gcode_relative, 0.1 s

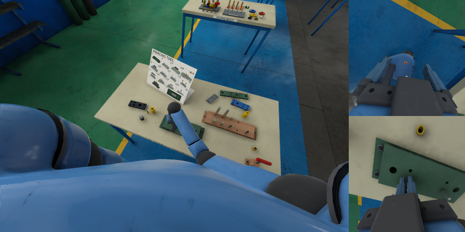R 435 68 52, 1 1 -100, 31 -95 0, 8. L 27 531 78, 0 0 -100, 100 2 0, 94. Base. Camera 89 9 832, 47 8 -88, 16 -99 0

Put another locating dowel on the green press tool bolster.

T1 G91 G1 X0.0 Y0.0 Z-2.0 A0.0 B0.0 C0.0 S0.4
